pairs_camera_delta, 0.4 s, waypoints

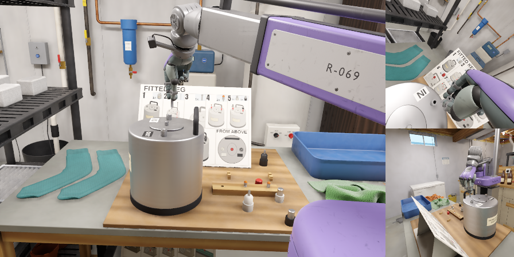R -58 -95 864, 0 96 27, -29 -26 92, 0, tips 15 40 121, 23 56 121, 6 51 122, -8 29 66, -17 31 58. Base. Camera 490, 3 -95 -32

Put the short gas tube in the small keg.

position x=-8 y=+11 z=+1 rotation rx=+0.1 ry=-0.2 rz=+0.3 thumb thumb_x=-1 thumb_y=+2 thumb_z=-1 index index_x=-1 index_y=-3 index_z=-1 middle middle_x=+0 middle_y=+0 middle_z=+1 ring ring_x=+0 ring_y=+1 ring_z=+0 little little_x=+1 little_y=+0 little_z=+3 | base forward=+0 left=+0 turn_left=+0.0
